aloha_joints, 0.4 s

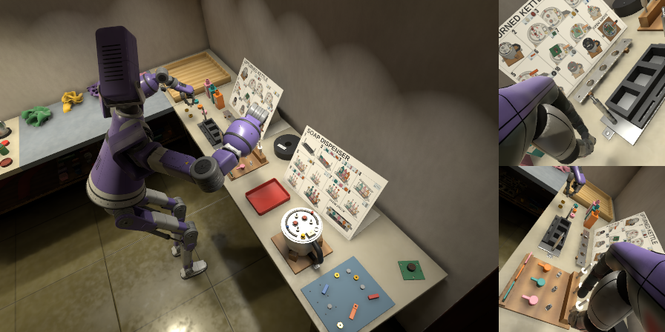R joints 124 65 -89 96 122 -74 -51, 483 -233 261, 0 0 -100, 17 98 0, 10, tips 15 29 124, 15 65 126, 7 43 74, -10 40 66. L joints 7 56 28 123 70 -74 -9, 398 366 125, 1 1 -100, -92 38 0, 0, tips 15 -36 124, 16 -58 125, 6 -44 64, -10 -42 57. Torso joints 435. Base. Camera 105 -1133 1151, 25 63 -74, 87 -47 -11
[0.117, 0.972, 0.495, 2.142, 1.216, -1.299, -0.151, 0.00, 0.015, -0.036, 0.124, 0.016, -0.058, 0.125, 0.006, -0.044, 0.064, -0.010, -0.042, 0.057, 2.163, 1.127, -1.562, 1.669, 2.138, -1.283, -0.886, 0.11, 0.015, 0.029, 0.124, 0.015, 0.065, 0.126, 0.007, 0.043, 0.074, -0.010, 0.040, 0.066, 0.435, 0.000, 0.000, 0.000]

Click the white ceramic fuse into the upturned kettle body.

[0.492, 1.146, 0.141, 2.254, 1.262, -1.339, 0.117, 0.01, 0.016, -0.043, 0.122, 0.017, -0.052, 0.123, 0.006, -0.044, 0.064, -0.010, -0.042, 0.057, 2.160, 1.127, -1.563, 1.668, 2.138, -1.281, -0.889, 0.11, 0.015, 0.029, 0.124, 0.016, 0.065, 0.126, 0.007, 0.043, 0.074, -0.010, 0.040, 0.066, 0.436, 0.000, 0.000, 0.000]
